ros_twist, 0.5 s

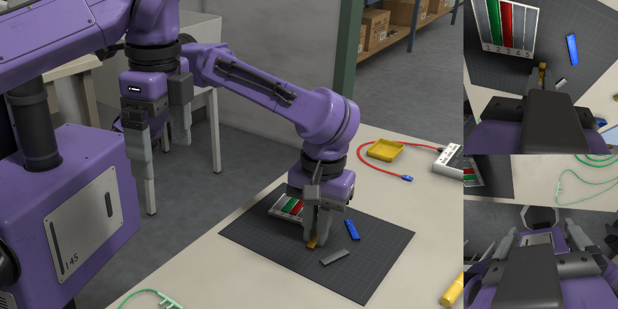R 353 -65 204, 0 0 -100, 0 -100 0, 94. L 547 75 18, 0 0 -100, 99 -13 0, 12. Base. Camera 661 -540 500, -35 81 -48, 92 39 -1

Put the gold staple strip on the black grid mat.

right_twist: {linear: {x: 0.000, y: 0.000, z: 0.000}, angular: {x: 0.00, y: 0.00, z: 0.00}}
right_gripper: {position: 0.094}
left_twist: {linear: {x: 0.000, y: 0.000, z: 0.004}, angular: {x: 0.00, y: 0.00, z: 0.00}}
left_gripper: {position: 0.025}
cmd_vel: {linear: {x: 0.000, y: 0.000}, angular: {z: 0.000}}
